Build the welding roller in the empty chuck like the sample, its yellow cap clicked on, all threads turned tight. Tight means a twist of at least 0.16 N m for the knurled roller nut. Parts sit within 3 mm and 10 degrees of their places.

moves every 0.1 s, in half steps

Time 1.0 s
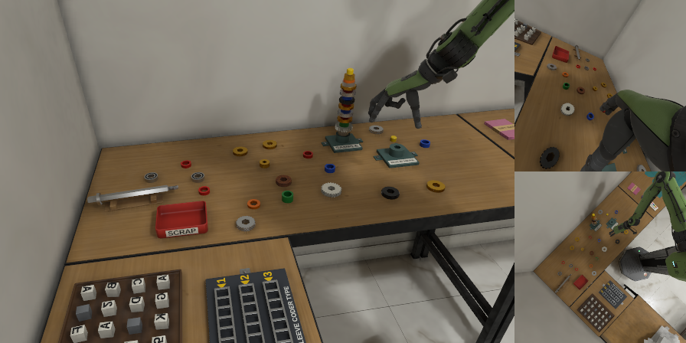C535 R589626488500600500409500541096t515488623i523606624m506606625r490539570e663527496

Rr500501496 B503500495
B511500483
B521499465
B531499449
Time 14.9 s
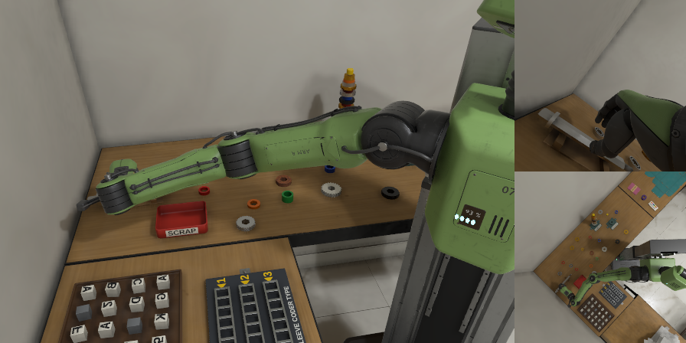C535 R409661468492585553482447583033t515523625i523571625m506571625r490540566e489620438

R498522511498498501500
R497540520497496502500
R497546522497496502500
R496538521496496501500
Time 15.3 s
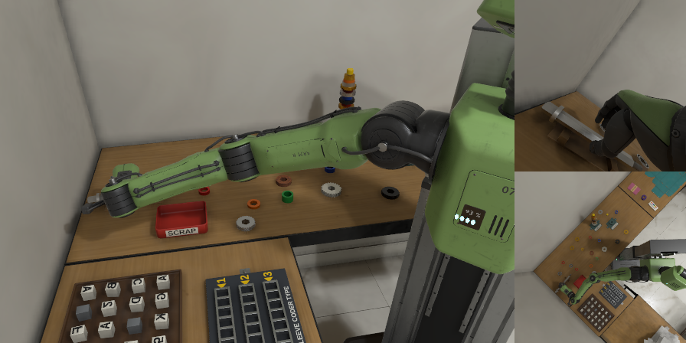C535 R408667471490586551481448583033t515523625i523571625m506571625r490540566e490622438

R498526517
R498516511498498501500
R499510506
hold
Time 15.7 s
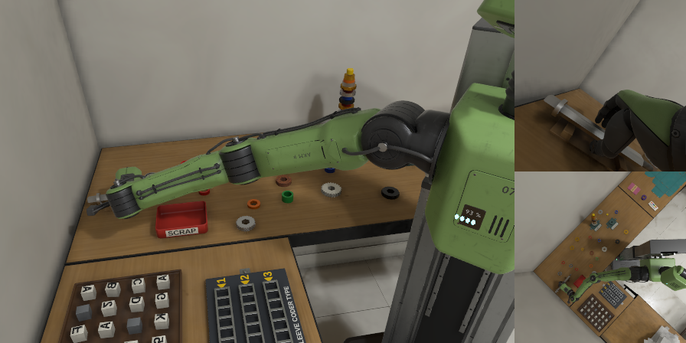C535 R408671474489586549480450584033t515523625i523571625m506571625r490540566e490623438

hold
R500502500500500500500t500505500i500496500m500496500
Rt500506500i500495500
R500502500t500506500i500495500m500495500
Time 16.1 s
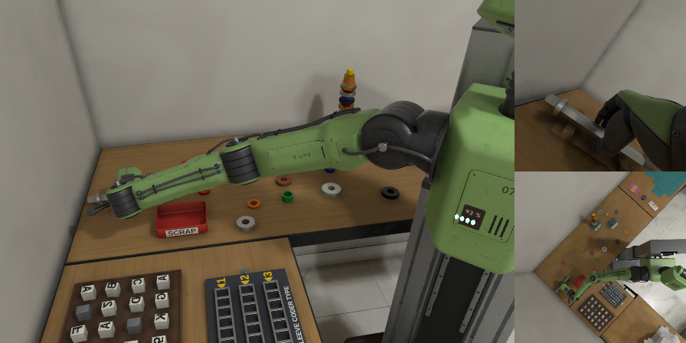C535 R408671473489586549480450584026t515527625i523568625m506569625r490540566e490623437

Rt500505500i500495500m500495500
Rt500504500i500495500m500495500
Rt500502500i500495500m500495500
Rt500499500i500495500m500495500
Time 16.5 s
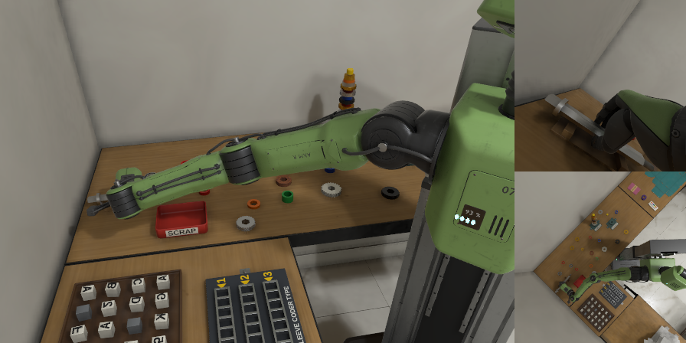C535 R408671473488586549480450584017t515530625i524562626m506562625r490540566e490623437

Ri500499500m500495500
Rt501511497i500496498m500497498
Rt502521494i499492497m500494497r500500497
R502498499t503527490i498489496m500491495
R499486498502502499500i498488496r500500497
